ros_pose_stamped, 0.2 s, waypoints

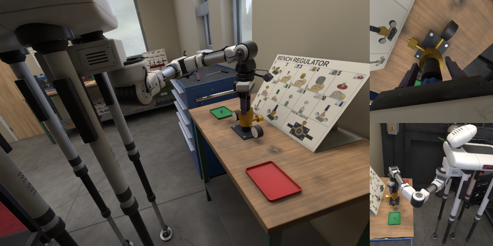R 660 -29 965, 0 0 -100, -68 -73 0, 67. Base. Camera 309 -633 1282, 12 88 -46, 96 -22 -17
pose: {position: {x: 0.6601, y: -0.0291, z: 0.9653}, orientation: {x: -0.931, y: 0.365, z: 0.002, w: 0.002}}
gripper: {position: 0.0674}
base: {forward: 0.0000, left: 0.0000, turn_left: 0.000}

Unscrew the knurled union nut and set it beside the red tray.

pose: {position: {x: 0.6594, y: -0.0289, z: 0.9643}, orientation: {x: -0.914, y: 0.407, z: 0.003, w: 0.002}}
base: {forward: -0.0002, left: 0.0000, turn_left: 0.000}
